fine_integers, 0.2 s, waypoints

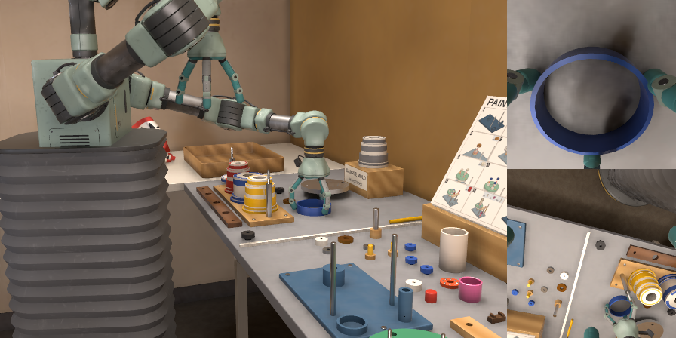R 342 -172 369, 0 0 -100, 0 100 0, 142, tips 0 -82 147, 71 41 147, -71 41 147. L 630 143 20, 0 0 -100, 57 82 0, 99, tips 0 58 147, 50 -28 146, -49 -27 146. Base. Camera 400 -1418 473, 3 98 -21, 100 -4 -2
34209,-17177,36949,0,-31391,-20,14210,0,-8184,14667,7073,4082,14673,-7071,4080,14674,63010,14271,1979,-9433,-29941,1,9860,0,5845,14673,5010,-2806,14643,-4883,-2749,14645,0,0,0

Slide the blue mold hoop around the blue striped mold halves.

34228,-17174,36943,0,-31390,-18,14210,0,-8180,14669,7068,4079,14675,-7068,4079,14675,62994,14353,3886,-9431,-29937,13,8362,0,4455,14638,3098,-1817,14531,-3014,-1762,14520,-2,16,4
